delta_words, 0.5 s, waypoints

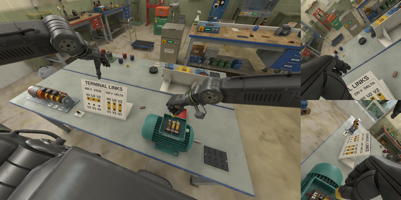R 114 407 268, 5 100 1, -88 4 47, 11, tips 21 28 104, 16 48 104, 2 56 104, -11 49 101, -23 50 91. L -220 274 412, 0 100 0, -12 0 -99, 81, tips 13 10 103, 18 -89 104, 3 -90 105, -11 -90 102, -24 -88 86. Base. Camera 802, 0 77 64, 100 0 0

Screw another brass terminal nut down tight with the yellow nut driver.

R left 4 away 3 tipaway 0 close 11t489522490i500492497m501488495r501494498l500500500 L left 1 B500500500
